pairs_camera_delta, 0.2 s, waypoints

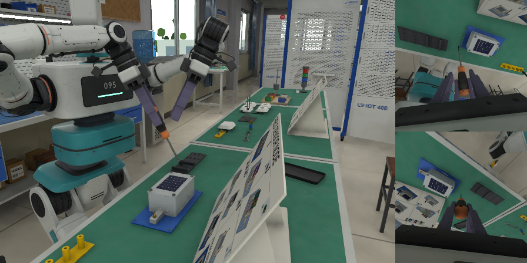R -118 -35 846, 43 86 29, -5 -30 95, 32. L -64 -52 845, -44 87 23, 7 29 -96, 46. Base. Camera 427, 1 -96 -29

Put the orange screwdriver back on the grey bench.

R: position x=+0 y=+0 z=+0 rotation rx=+0.0 ry=+0.0 rz=-0.1 grip=-32 | L: position x=-2 y=+3 z=+0 rotation rx=+0.0 ry=+0.2 rz=+0.0
